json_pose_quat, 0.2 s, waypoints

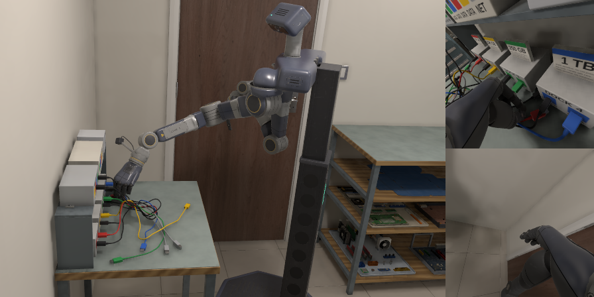R 390 -279 133, 0 0 -100, 100 0 0, 96, tips 15 -12 123, 21 106 124, 4 106 125, -13 107 122, -28 104 102. L 562 402 26, 24 -1 -97, -2 -100 0, 0, tips 11 -41 124, 18 -51 125, 6 -44 69, -10 -41 61, -22 -41 55. Base. Camera -224 1760 834, 26 -90 -36, -95 -30 8
{"right": {"position": [0.390, -0.279, 0.133], "rotation": [0.000, -0.707, -0.707, -0.001], "gripper": 0.096, "thumb": [0.015, -0.012, 0.123], "index": [0.021, 0.106, 0.124], "middle": [0.004, 0.106, 0.125], "ring": [-0.013, 0.107, 0.122], "little": [-0.028, 0.104, 0.102]}, "left": {"position": [0.562, 0.402, 0.026], "rotation": [0.003, 0.993, -0.009, 0.120], "gripper": 0.000, "thumb": [0.011, -0.041, 0.124], "index": [0.018, -0.051, 0.125], "middle": [0.006, -0.044, 0.069], "ring": [-0.010, -0.041, 0.061], "little": [-0.022, -0.041, 0.055]}, "base": [0.000, 0.000, 0.000]}

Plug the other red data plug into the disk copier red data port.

{"left": {"position": [0.563, 0.399, 0.034], "rotation": [0.001, 0.993, -0.031, 0.111], "gripper": 0.004, "thumb": [0.014, -0.032, 0.124], "index": [0.016, -0.062, 0.125], "middle": [0.006, -0.044, 0.074], "ring": [-0.010, -0.042, 0.064], "little": [-0.021, -0.039, 0.059]}}
